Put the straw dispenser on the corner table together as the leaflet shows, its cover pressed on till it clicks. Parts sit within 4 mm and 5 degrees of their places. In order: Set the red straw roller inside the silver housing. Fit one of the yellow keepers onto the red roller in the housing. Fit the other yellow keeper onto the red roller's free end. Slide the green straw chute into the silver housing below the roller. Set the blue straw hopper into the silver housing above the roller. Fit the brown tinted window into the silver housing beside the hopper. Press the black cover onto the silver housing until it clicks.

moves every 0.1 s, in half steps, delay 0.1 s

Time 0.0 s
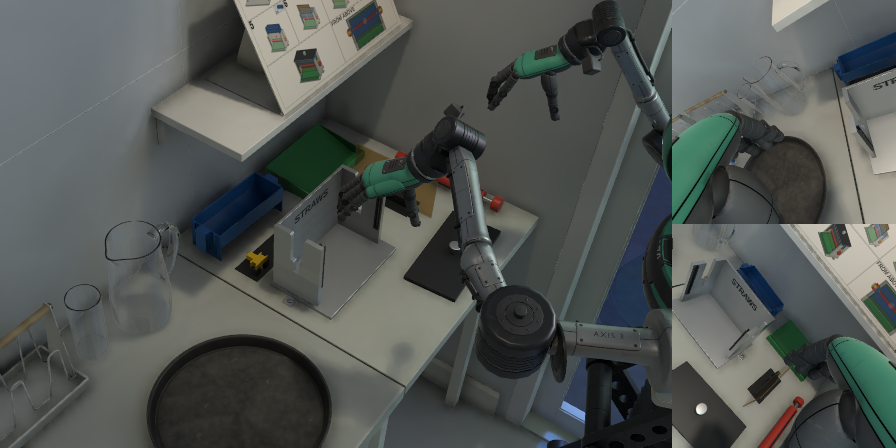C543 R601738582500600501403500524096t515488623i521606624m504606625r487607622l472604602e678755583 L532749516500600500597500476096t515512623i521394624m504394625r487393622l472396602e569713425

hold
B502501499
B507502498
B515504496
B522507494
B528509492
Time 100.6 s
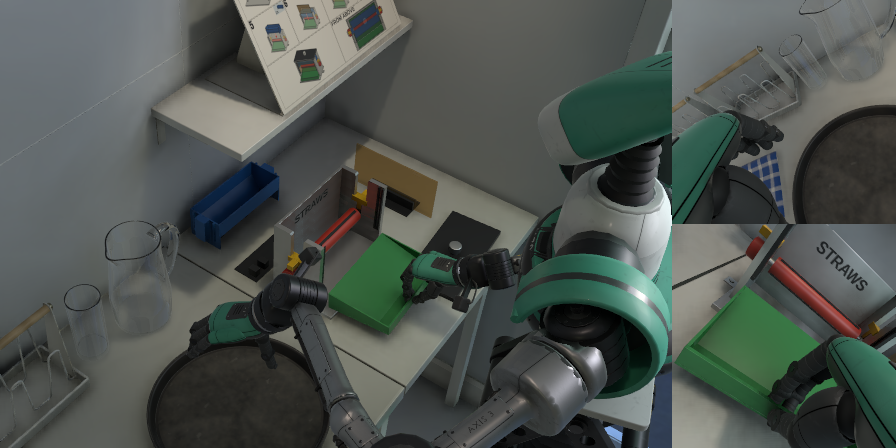C543 R557829544479597515418474552000t515539624i523552625m506552624r490543556l478542550e668766542 L476778463500600500595500468096t515512623i521394624m504394625r487393622l472396602e533724376

R500498500
hold
R500498500502498501500
R500498500502494501500t508532484
R495498504
R489498509
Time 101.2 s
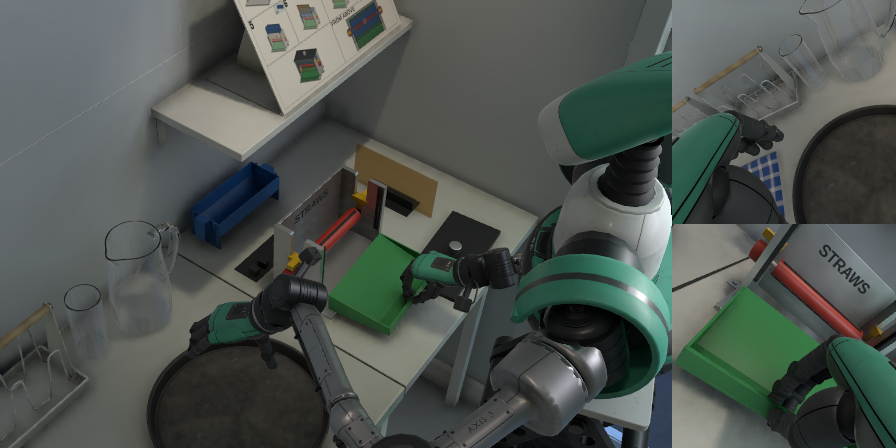C543 R557829544479597515417474549000t515539624i523552625m506552624r490543556l478542550e669765543 L476778463500600500595500468096t515512623i521394624m504394625r487393622l472396602e533724376

R489498509
R492500509
R498498511
R501498513
R503498509
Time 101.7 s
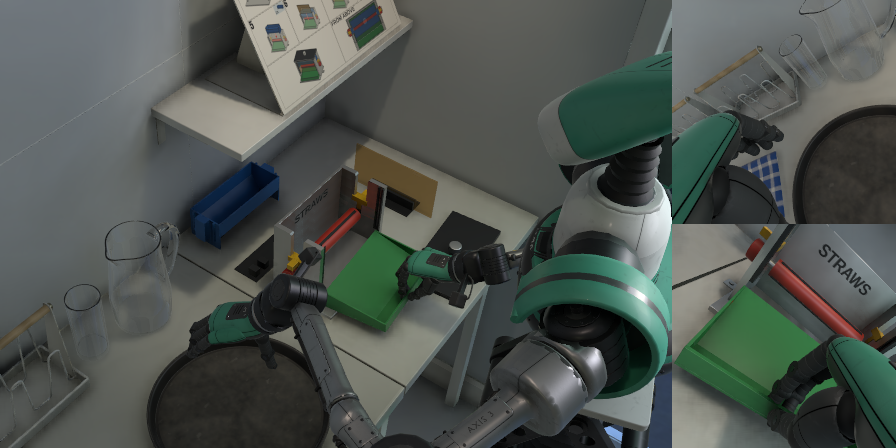C543 R555829547479597515417474549000t515539624i523552625m506552624r490543556l478542550e667766545 L476779463500600500595500468096t515512623i521394624m504394625r487393622l472396602e533724376

R501498506499502502500
R491498503499506502500
R477498502502510501500
R473498501502510501500
R472498503502510501500
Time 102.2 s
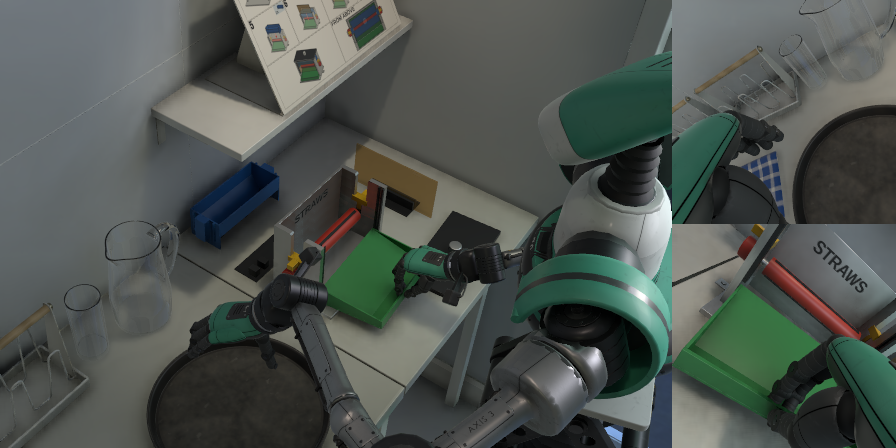C543 R552829548479596516419474553000t515539624i523552625m506552624r490543556l478542550e665767543 L476778463500600500595500468096t515512623i521394624m504394625r487393622l472396602e533724376

R477498506
R480498508
R483498511500498500500
R487498508
R491498506
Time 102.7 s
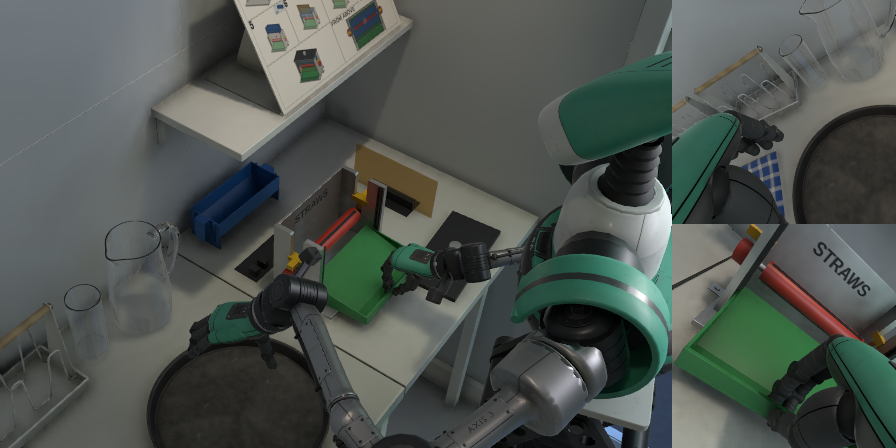C543 R546829550480597516421474555000t515539624i523552625m506552624r490543556l478542550e659771542 L476778463500600500595500468096t515512623i521394624m504394625r487393622l472396602e533724376

hold
hold
hold
R499500502502498504500t507532484i494477487m498479484
R494504506504498505500
R489506509504498505500
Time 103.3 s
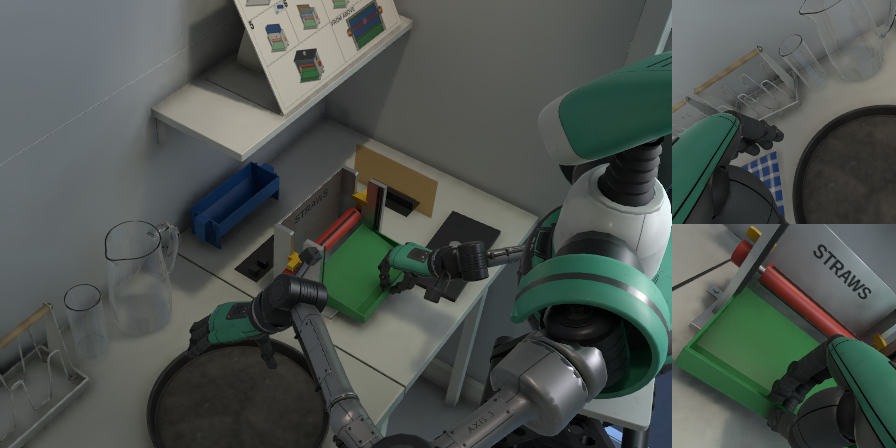C543 R545829550478596517421472554000t515539624i524552625m506552624r490543556l478542550e659772542 L476778463500600500595500468096t515512623i521394624m504394625r487393622l472396602e533724376

R483506511504500505500
R478504512504500505500e483506508
R473502516502500504500e478508512
R465500525
R460500529
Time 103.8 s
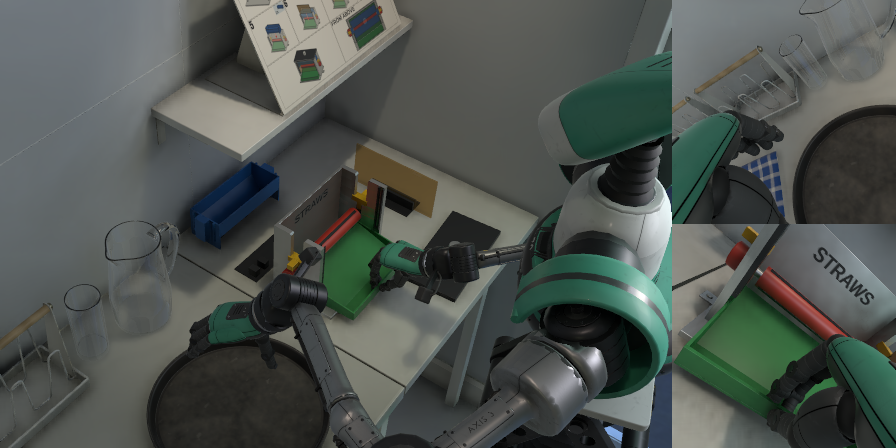C543 R540831554475595519421469553000t515539624i524552625m506552624r490543556l478542550e655773543 L476779463500600500595500468096t515512623i521394624m504394625r487393622l472396602e533724376

R464498526
R473500518
R482500512
R487500508
R492498504
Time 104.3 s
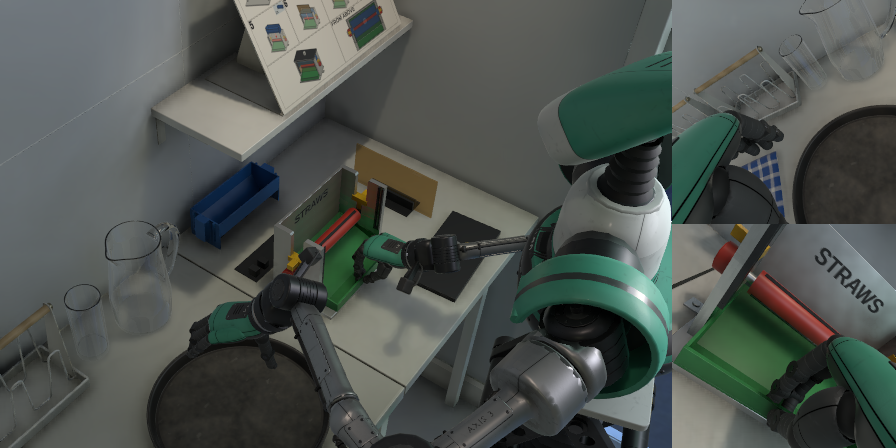C543 R532831560475595519422469554000t515539624i524552625m506552624r490543556l478542550e648776546 L476778463500600500595500468096t515512623i521394624m504394625r487393622l472396602e533724376

hold
hold
R500502500
R500504500t505525489i495483491m498484489
Rt502509498i498494498m499494497
R500500500t500499500i501500500m500501500
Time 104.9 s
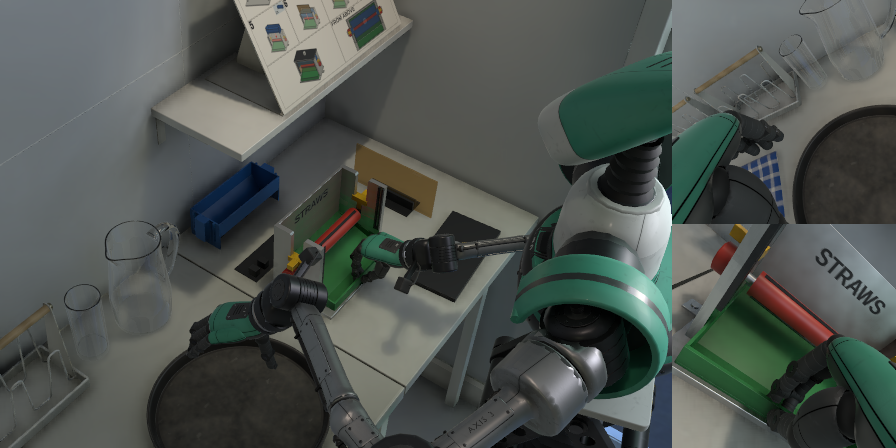C543 R532831560475595519422469553000t515539624i523552625m506552624r490543556l478542550e647776546 L476778463500600500595500468096t515512623i521394624m504394625r487393622l472396602e533724376

Rt500499500i501501500
R500500500t500498499i500501499m500501499
Rt500498499i500502499m500502499
Rt500495500i500507500m500506500r500499501l500499501
Rt500491500i500511500m500509500r500499502l501497503
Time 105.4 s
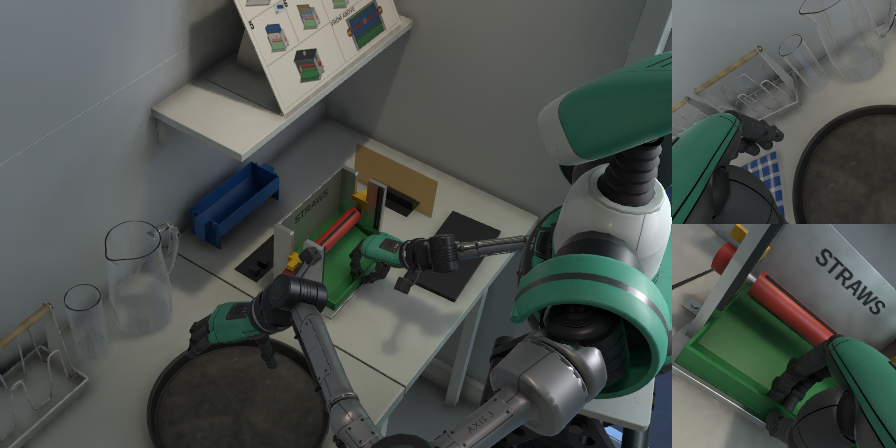C543 R532831560475595519422468553004t515536624i524555625m506555624r490543556l478542550e647776546 L476779463500600500595500468096t515512623i521394624m504394625r487393622l472396602e533724376

Rt500494501i499508501m500507501r500498506l500499504
Rt500498501m500504501r500499504l500499503
R502496501t500498500i500503500m500504500r500499507l501499505
R502484501t500498500i500503500m500504500l501499504
R500468500r500499503l501500504
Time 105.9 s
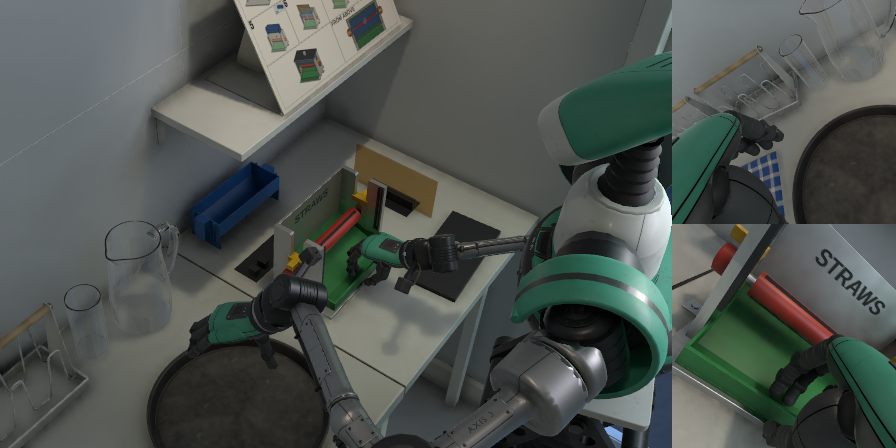C543 R532831560475595519422468553021t515529624i524565626m506564625r490541562l478539556e647776546 L476778463500600500595500468096t515512623i521394624m504394625r487393622l472396602e533724376

R496446502501500503500r500500501
R488428507503500507500t500499500r500500501e502492523
R476414515503498509500e491492528
R463408524503498509500e477496528
R453408531504500508500e462500528
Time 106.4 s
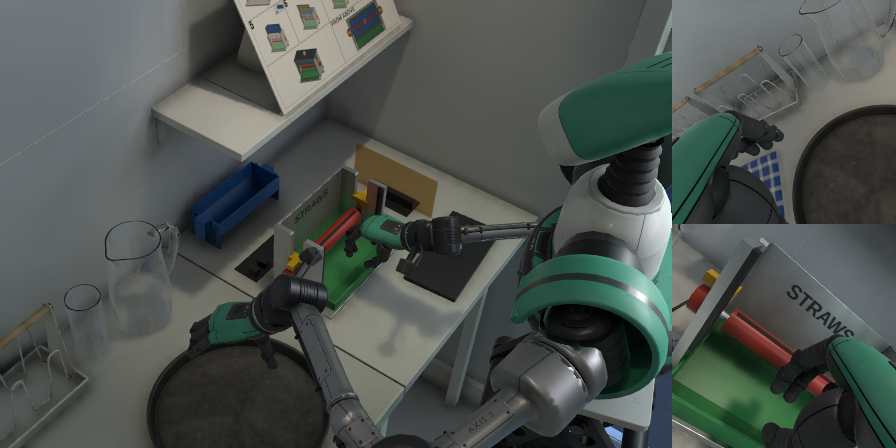C543 R529816561471593520423464552026t515527624i524567626m506567625r490540566l479539559e648774550 L476778463500600500595500468096t515512623i521394624m504394625r487393622l472396602e533724376

R445414536506502506500e450502529
R438418540504502505500
R434424543504502505500
R429432546504500505500
R425442549504500505500
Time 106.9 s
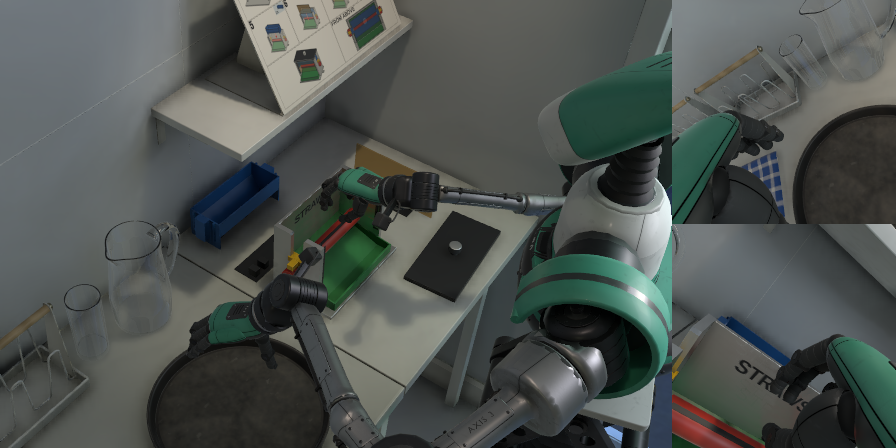C543 R515794570466591524425458552026t515526624i524567626m506567625r490540566l479539559e634774557 L476778463500600500595500468096t515512623i521394624m504394625r487393622l472396602e533724376

R419460554
R417482558
R418514559499500497500
R421542558497500493500e424478510
R428560555494500491500
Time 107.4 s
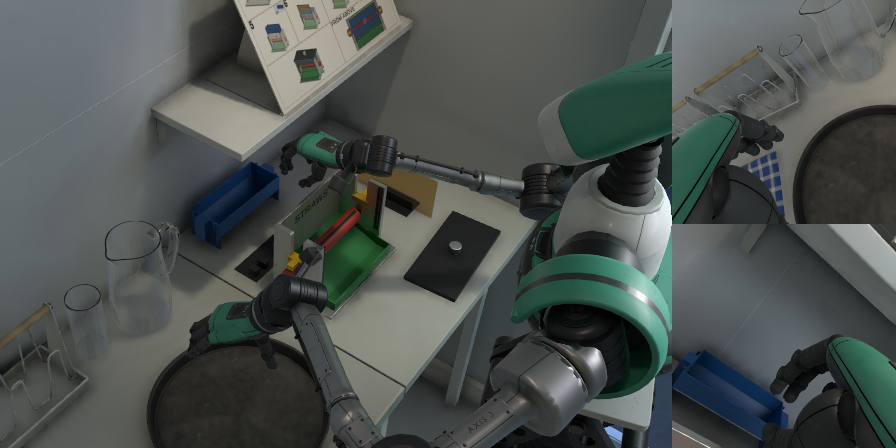C543 R494786585465590525426457551026t515526624i524567626m506567625r490540566l479539559e613771561 L476778463500600500595500468096t515512623i521394624m504394625r487393622l472396602e533724376

R433568554491500489500
R439576549490502486500
R444576545489502483500
R454566534489502483500
R465552527490502486500
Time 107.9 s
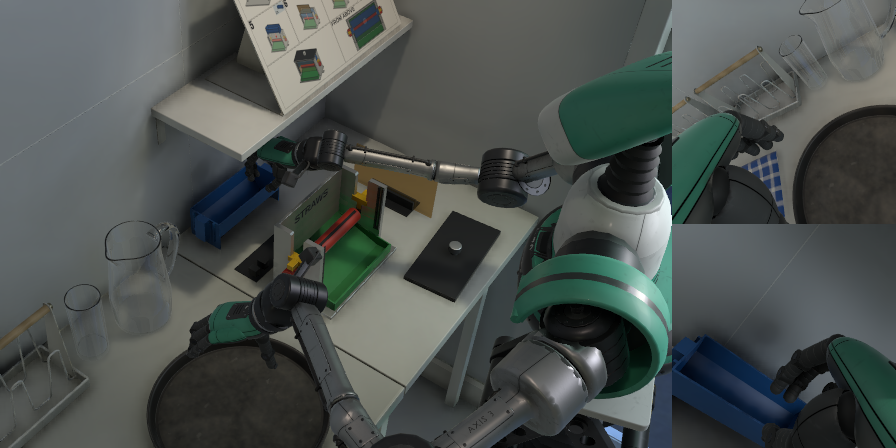C543 R475805599478596516421473556026t515526624i524567626m506567625r490540566l479539559e587760560 L476778463500600500595500468096t515512623i521394624m504394625r487393622l472396602e533724376

R479538517493500488500
R490524508496500492500
R498512503
hold
hold
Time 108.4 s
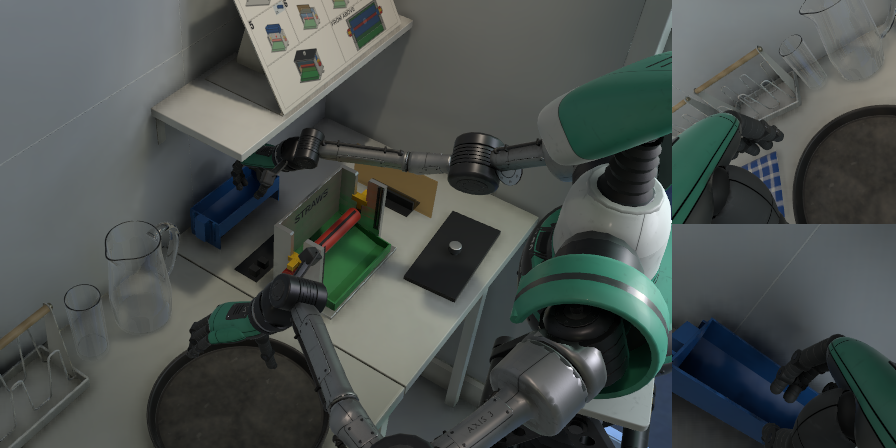C543 R471812602486598511420482557026t515526624i524567626m506567625r490540566l479539559e578754558 L476779463500600500595500468096t515512623i521394624m504394625r487393622l472396602e533724376

R501502498
R501514496
R497526493498502499500
R499536494
R498538496
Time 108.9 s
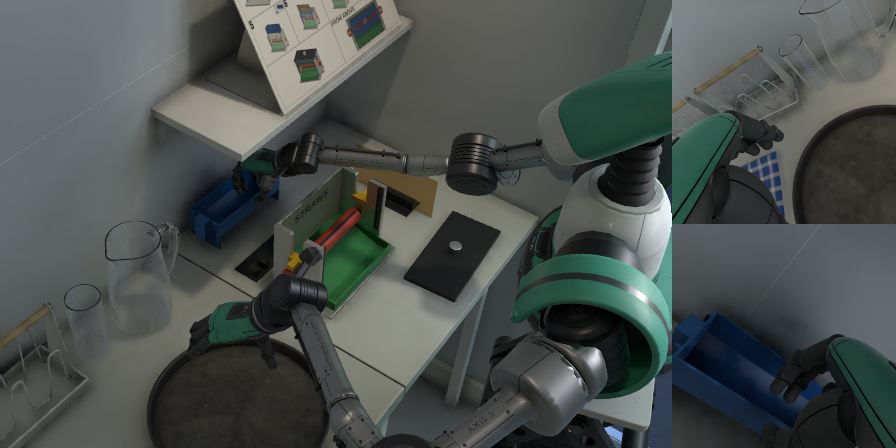C543 R471816601486598510420483558026t515526624i524567626m506567625r490540566l479539559e577754557 L476778463500600500595500468096t515512623i521394624m504394625r487393622l472396602e533724376

R500532500
R500522500
hold
hold
hold
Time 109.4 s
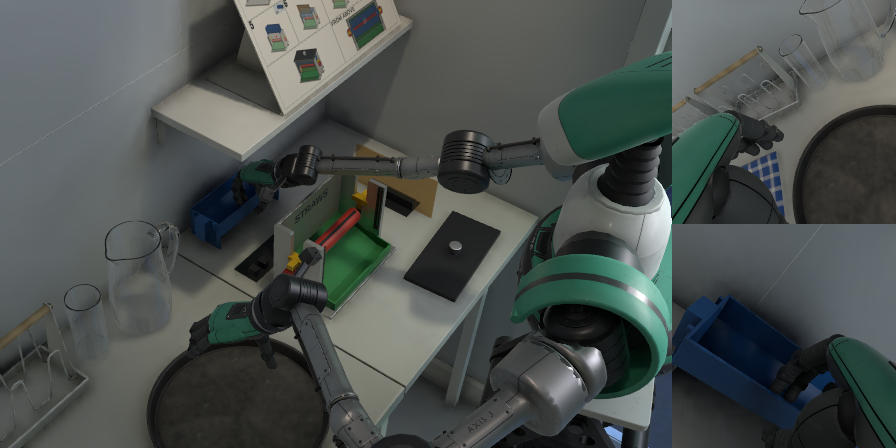C543 R471823601486598510420483558026t515526624i524567626m506567625r490540566l479539559e573750554 L476779463500600500595500468096t515512623i521394624m504394625r487393622l472396602e533724376

R500500500t500503500i500496500m500498500
Rt500505500i500494500m500496500
Rt500505500i500494500m500495500
Rt500504500i500494500m500495500
Rt500504500i500494500m500495500
Rt500504500i500493499m500495500
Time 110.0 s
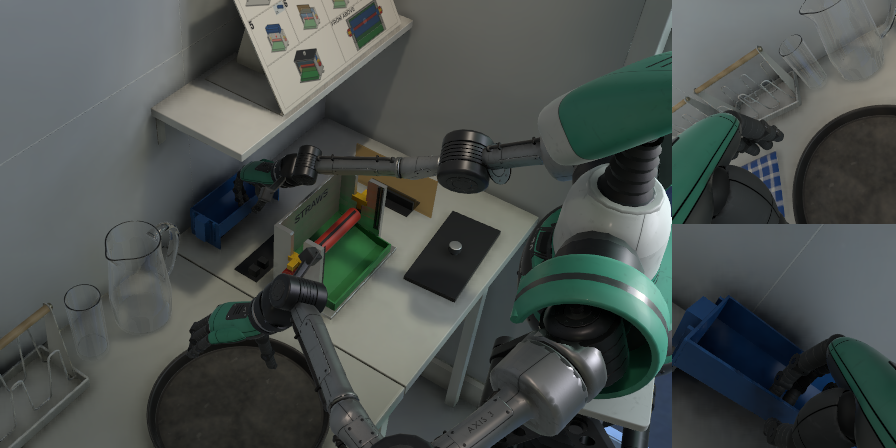C543 R471823601486598510420483558015t515532624i524561626m506562625r490540566l479539559e572750554 L476779463500600500595500468096t515512623i521394624m504394625r487393622l472396602e533724376

Rt500504500i500493499m500495500
Rt500504500i500494500m500495500
Rt500504500m500495500
Rt500501500i499499500m500495500
Rt501508498i498495498m500497499
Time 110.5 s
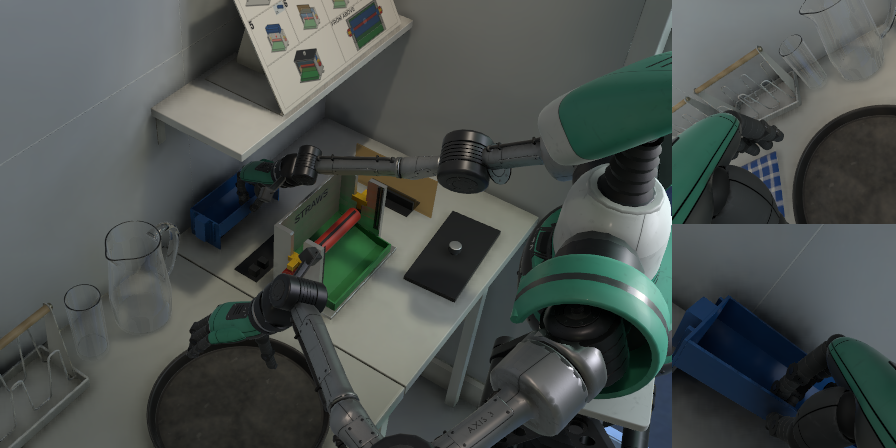C543 R471822601486598510420483558001t515537625i524552626m507553625r490540566l479539559e572750554 L476778463500600500595500468096t515512623i521394624m504394625r487393622l472396602e533724376

Rt503523491i496488495m499492495r500500497l500500498
Rt505535481i495481491m498486490
Rt505537479i495480490m498484490r500500497l501500497
Ri495478489m498483489r500500497
Ri494478489m497483490r500500497l501501498
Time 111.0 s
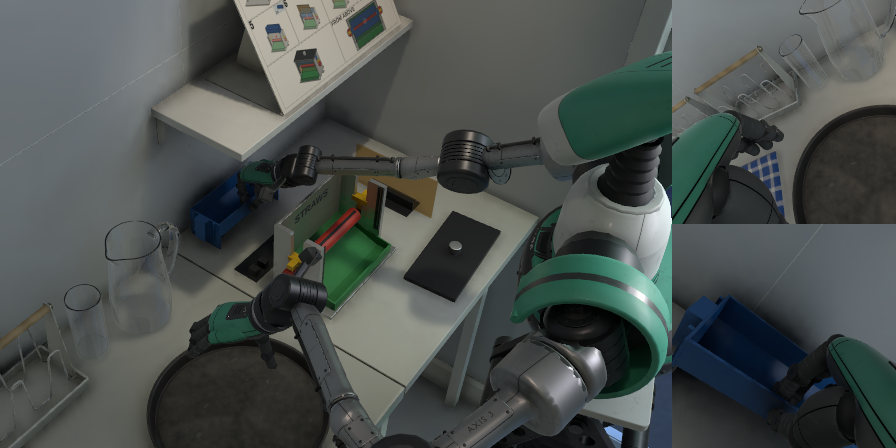C543 R471823601486599510420483558000t515540624i524551626m507552624r490540563l479539557e572750554 L476779463500600500595500468096t515512623i521394624m504394625r487393622l472396602e533724376

Rr500500497l500500498
Rr500500497l500500498
hold
R501496498r500501497l500501498
R504486498503500502500
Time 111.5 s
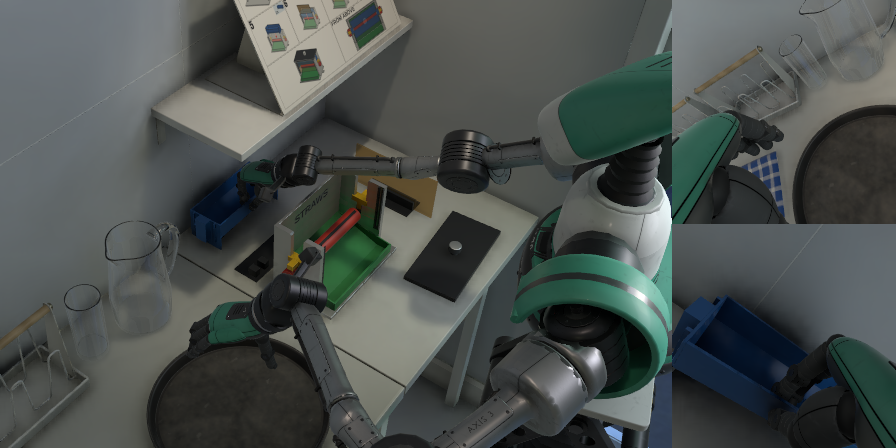C543 R471823601486598510420483558000t515540624i524551626m507552625r490540559l479539554e572750554 L476779463500600500595500468096t515512623i521394624m504394625r487393622l472396602e533724376

R511472495504500505500
R522450488r499501499l500501499
R534432481502502504500
R547420476
R559418472504502505500m497482489r500501499l500501499e582534528
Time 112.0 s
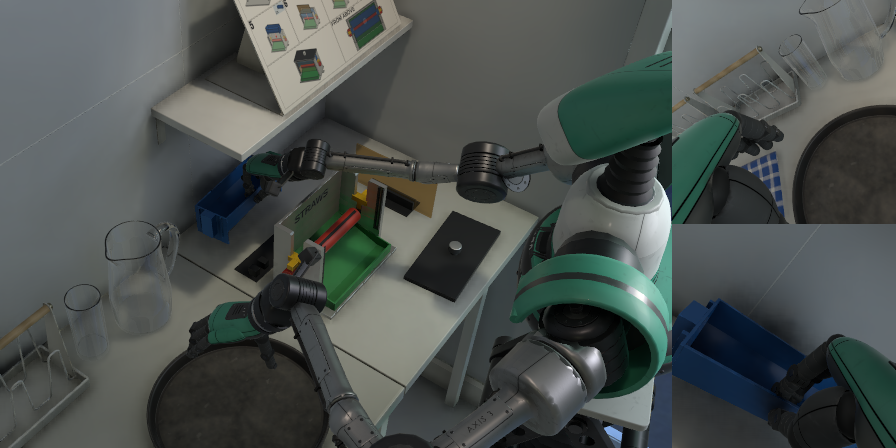C543 R476811598483598513422479558000t515540624i524551626m507553625r490542557l478541552e589762559 L476779463501600500595499468096t515512623i521394624m504394625r487393622l472396602e533724376

R565418471507500512500e589532528 Le502506501
R567422470511500517500
R571426468513500520500
R571426465513502523500
R569426461510502521500
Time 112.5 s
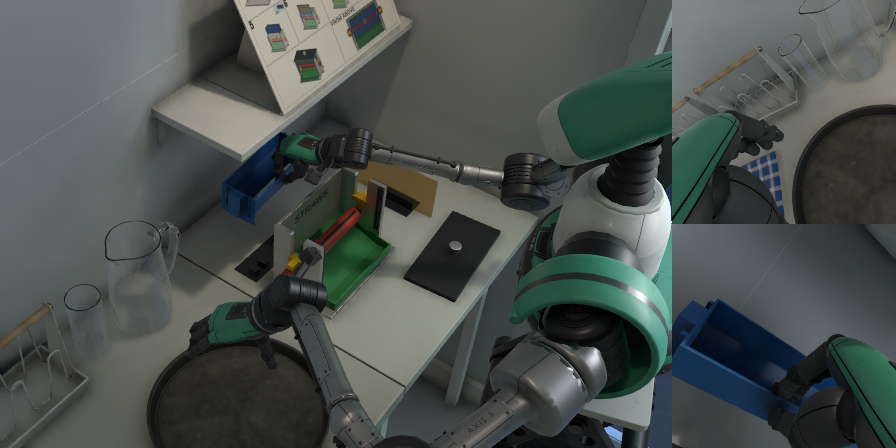C543 R493791590470593522426463556000t515540624i524551626m507553625r490542556l478542551e613770564 L476779463501600500595499468096t515512623i521394624m504394625r487393622l472396602e533725376

R564426461507502514500
R562430460502500504500
R563442455496496492500e535490516
R568464447491496485500e532490514
R571488444490496482500
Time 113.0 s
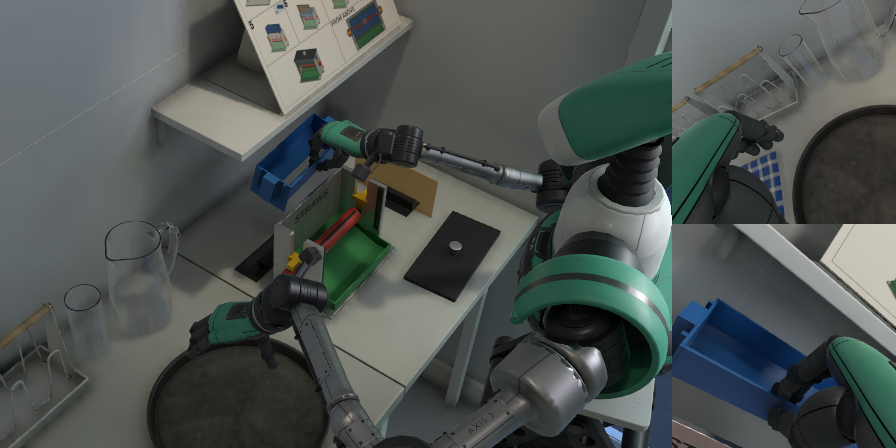C543 R510774579466591524427458555000t515540624i524551626m507553625r490542556l478542551e626770565 L476778463500600500595500468096t515512623i521394624m504394625r487393622l472396602e533724376

R563506448492498483500
R549516458493498486500
R530520472494500491500
R514520485496500495500
R506512494498500496500
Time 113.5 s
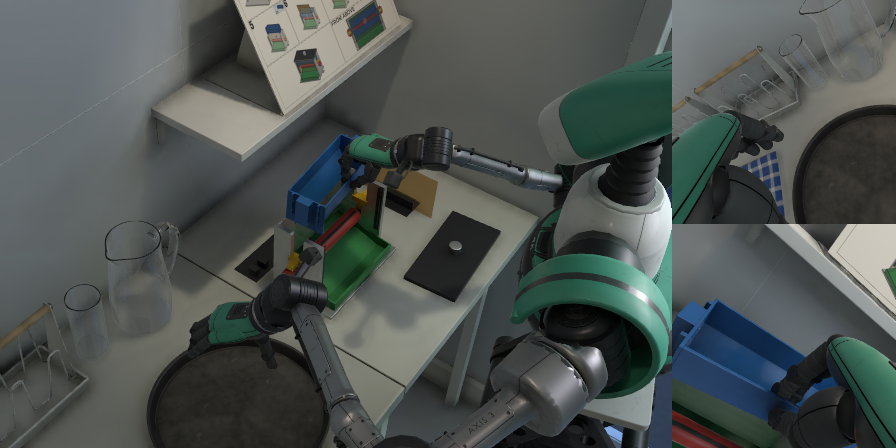C543 R523776568475595518423470556000t515540624i524551626m507553625r490542556l478542551e632770564 L476778463500600500595500468096t515512623i521394624m504394625r487393622l472396602e533724376

Rt506535480i494480490m497481488r500501500
hold
hold
R497500501500504500500
R497502501500506500500
